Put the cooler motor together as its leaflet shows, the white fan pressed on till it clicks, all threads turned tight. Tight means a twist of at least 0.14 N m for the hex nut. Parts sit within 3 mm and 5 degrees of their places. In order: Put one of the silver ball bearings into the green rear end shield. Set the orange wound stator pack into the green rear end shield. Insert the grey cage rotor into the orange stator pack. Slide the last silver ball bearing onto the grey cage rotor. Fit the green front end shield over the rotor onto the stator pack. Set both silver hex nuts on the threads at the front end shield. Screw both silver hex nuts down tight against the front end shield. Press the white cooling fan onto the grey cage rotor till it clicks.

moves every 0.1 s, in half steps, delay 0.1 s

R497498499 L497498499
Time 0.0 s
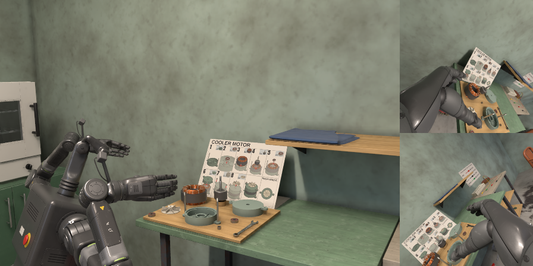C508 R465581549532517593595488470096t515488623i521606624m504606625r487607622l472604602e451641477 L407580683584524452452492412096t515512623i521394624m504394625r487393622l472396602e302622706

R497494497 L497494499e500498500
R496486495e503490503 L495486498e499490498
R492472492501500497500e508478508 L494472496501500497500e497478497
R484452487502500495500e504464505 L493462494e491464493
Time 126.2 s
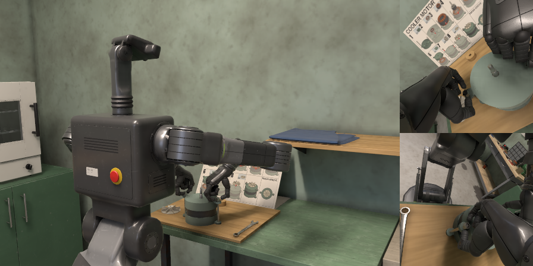C508 R515621614500600500406500465012t517528606i517567608m506544574r490540566l479539560e560564554 L483621636501600500439501421012t518472607i517434608m506457574r490460566l479461560e395591645

hold
hold
R499500498 L500500500
hold
L499500498
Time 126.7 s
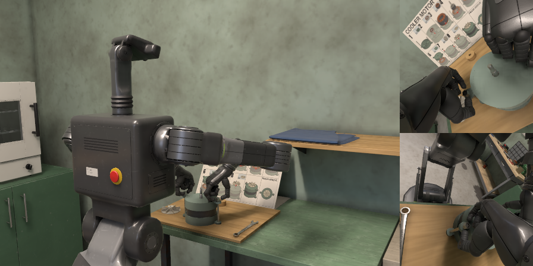C508 R515621614500600500406500465012t517528606i517567608m506544574r490540566l479539560e560564554 L483621637500600501439500421012t518472607i517434608m506457574r490460566l479461560e396591645

hold
hold
R499500498500456500500 L499498498500456500500
R498498496500420500500 L497498497500420500500
R497498499500428500500e464490554 L498498494499428498500
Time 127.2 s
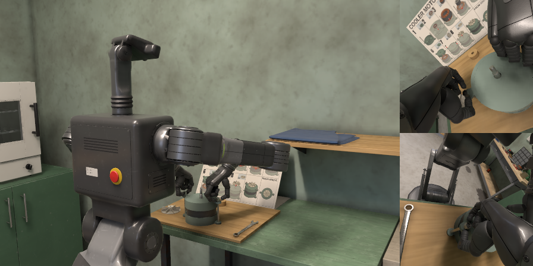C508 R515622614500600500413500451012t517528606i517567608m506544574r490540566l479539560e559564556 L483622636500600500452500412012t518472607i517434608m506457574r490460566l479461560e397593645

R499496498499466498500
R499498498499492498500
L499498498501498502500
R499498498
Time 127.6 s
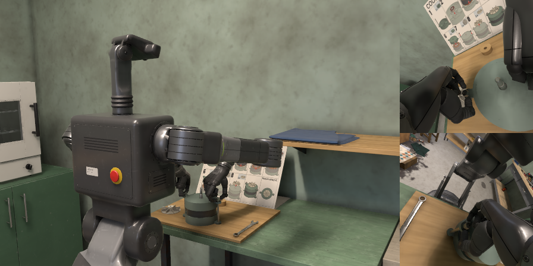C508 R515621614500600500427500432012t517528606i517567608m506544574r490540566l479539560e555563563 L482621636501600500474500403012t518472607i517434608m506457574r490460566l479461560e406597641

hold
hold
R497498499500502500500t500505500i500495500 L499498498500502500500t500495500i501505500
R497498499500504500500 L499498498500504500500
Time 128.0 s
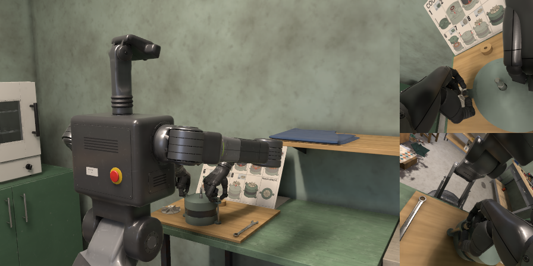C508 R515621614500600500427500432012t517528606i517566608m506544574r490540566l479539560e555563563 L482622636500600500474500403011t518472607i517434608m506457574r490460566l479461560e406597641

R499498498500504500500i500495500 L499498498500506500500i501505500
R499498498500506500500i501495500 L500498500500506500500i500505500
R499498498500506500500t500501500i501495500 L502498499500506500500t500502499i500501499
R499498498500510500500t500502500i501495500 L502498499500510500500t500498497i500504497m500500498r500500499l500500499
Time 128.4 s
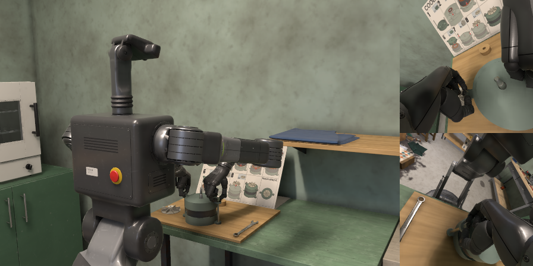C508 R515621614500600500424500434004t517533606i518560608m506544574r490540566l479539560e555563562 L483621636500600500471500404005t518468607i518440609m506457574r490460566l479461560e406596641

R499498498502536499500t500503500i500500499 L502498499500536500500t501493496i502507496m500500497r500500497l500500497
R500498500502566499500t500501499i500498498 L500498500500564500500t501491495i502509495m500500497l501500497
R502498499500584500500t501504497i501494496m500500498r500501498l500500498e540504435 L500498500499584498500i501506497m500500497r500500497
R502498499501588502500t502508495i502489495m500500497r500500497l501500497 L500496500499590498500t500490496i501509496m500500497r500500497l501499498
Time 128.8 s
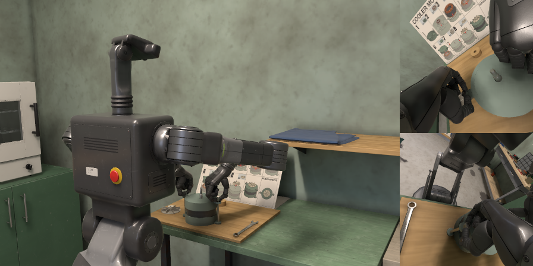C508 R515621614501600500409501458003t517533606i518559608m506544574r490540566l479539560e558564558 L483622636499600500446500416002t518467605i519443606m506457571r490460563l479461557e400594643

R502498499501590502500t502509496m500500497r500500497 L500496500499590498500m500500497r500500497l500500498
R503496501501590502500t502510496i502489495m500500497r500500497l501501497e534496427 L501498502500590500500m500500497r500500497l500500498e439450520
R502496499501590502500t501510496m500500497r500500497 L503498501500590500500m500500497r500500497l500500498
R504496498503588501500m500500497r500500497l500500498 L503498501499590498500m500500497l500499498
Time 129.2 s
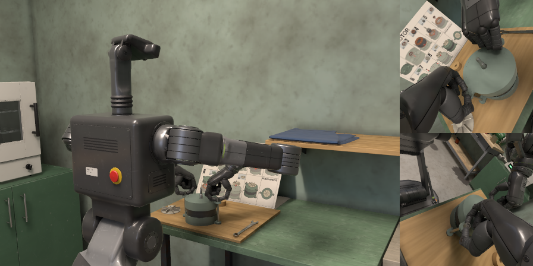C508 R516622615500600500401500516001t518534606i520557608m506544570r490540562l479540556e565565544 L483622636499600500408499461001t519466606i519443607m507457567r491460560l479460555e387586647

R504498498502588499500m500500497r500500497l500500498 L502498499499590498500
R502498499500588500500 L502498499499588498500m500499498r499499498l500499498
R502496499501588502500t502510495m500500497r500501497l500501498 L503498501500588500500
R501496497501586502500e507506465 L503498501500588500500
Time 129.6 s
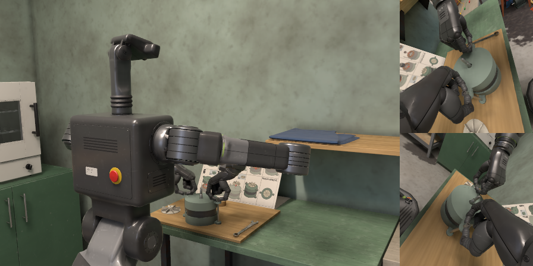C508 R516622614501600499426501568001t517535606i521557608m506544566r490540559l479540553e569562533 L483622636500600500402500518002t519466606i519443607m507456564r490460557l478459552e383579650

R501496497501588502500 L503498501500588500500m500499498r500498499l500499499
R501498497500590500500m500501498r499501499l500501498 L502498499497590499500
R502496499500590500500 L502498499497590499500
R502496499500590500500 L502498499500592500500
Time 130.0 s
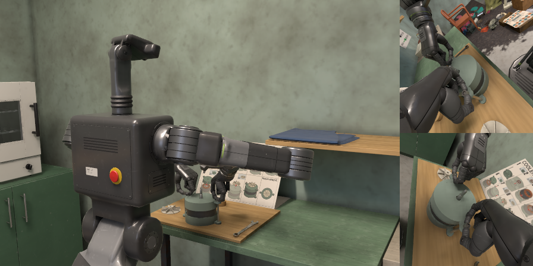C508 R516622614500600500474500597001t517535606i521557608m506544564r490541557l478542551e570564528 L484622636500600500427500568002t519466606i519443607m507455562r490458556l478458551e390577652

R501496497502592499500t503510494r500502499 L504498498500590500500
R501496497502588499500 L504498498500586500500
R502496499502562499500 L502496499500562500500
R500496500 L502496499
